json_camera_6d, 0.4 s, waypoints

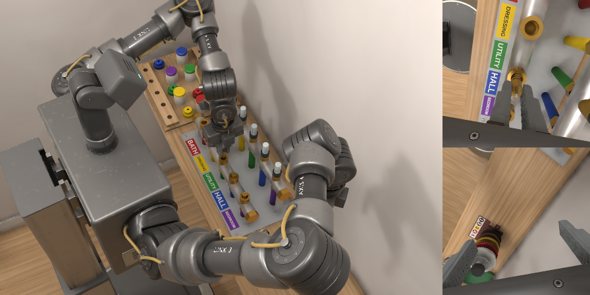R 217 149 1167, 1 59 81, 34 -76 55, 110. L 6 8 1560, 1 59 81, 90 -36 25, 14. Base. Camera 1422, -1 -59 -81
{"right": {"position": [0.217, 0.149, 1.167], "rotation": [-0.940, -0.271, 0.207, 0.341, -0.762, 0.550], "gripper": 0.110}, "left": {"position": [0.006, 0.008, 1.560], "rotation": [-0.436, -0.725, 0.534, 0.900, -0.359, 0.249], "gripper": 0.014}, "base": [0.000, 0.000, 0.000]}

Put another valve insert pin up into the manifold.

{"right": {"position": [0.217, 0.148, 1.167], "rotation": [-0.940, -0.271, 0.207, 0.341, -0.762, 0.551], "gripper": 0.110}, "left": {"position": [0.007, 0.014, 1.569], "rotation": [-0.436, -0.725, 0.533, 0.900, -0.358, 0.249], "gripper": 0.007}, "base": [0.000, 0.000, 0.000]}
